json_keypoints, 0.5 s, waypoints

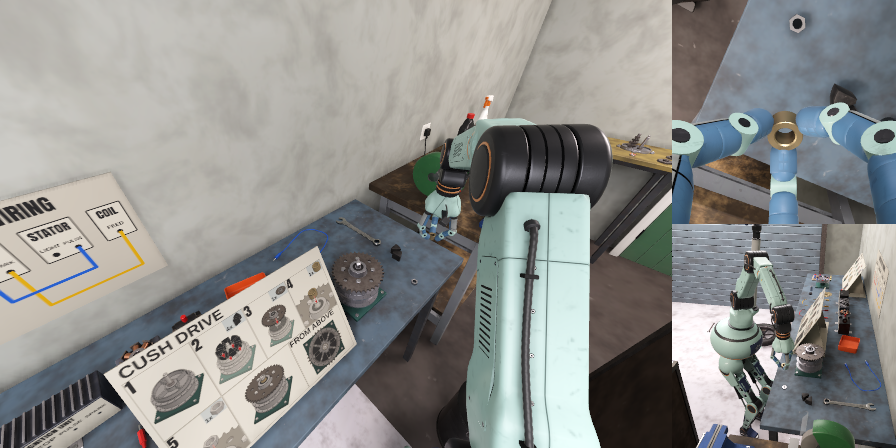R 422 -354 1036, 0 1 -100, 96 27 1, 17, tips 0 -16 146, 15 9 146, -13 7 146. Base. Camera 49 170 1534, 69 -36 -62, -46 -89 0
{"arm": {"points": [421.7, -354.6, 1156.0, 404.6, -358.7, 1035.9, 439.8, -348.7, 1036.1], "thumb": [0.0, -16.1, 145.7], "index": [15.1, 8.6, 146.2], "middle": [-13.5, 7.5, 146.3]}, "base": [0.0, 0.0, 0.000]}

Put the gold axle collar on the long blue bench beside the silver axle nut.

{"arm": {"points": [420.4, -375.9, 1046.0, 411.4, -379.1, 925.9, 432.3, -373.0, 926.1], "thumb": [0.0, -6.3, 141.2], "index": [1.6, 1.0, 139.4], "middle": [-0.7, 1.0, 139.6]}, "base": [-0.6, 0.2, 0.000]}
